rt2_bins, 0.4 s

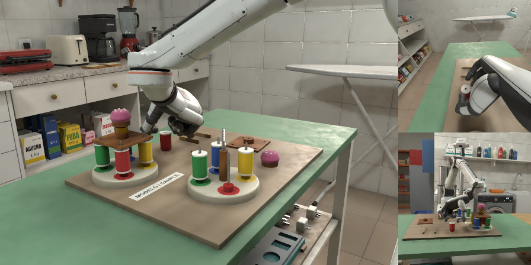R 765 -14 66, 58 -15 -80, -26 -97 0, 29, tips 23 32 154, 23 101 156, 9 62 105, -14 57 94, -30 55 85. Camera 157 641 339, 57 -76 -30, -81 -59 -2

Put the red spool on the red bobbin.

0 128 128 126 128 128 128 219 129 135 127 129 123 128 128 128 128 128 128 128 128 128 128
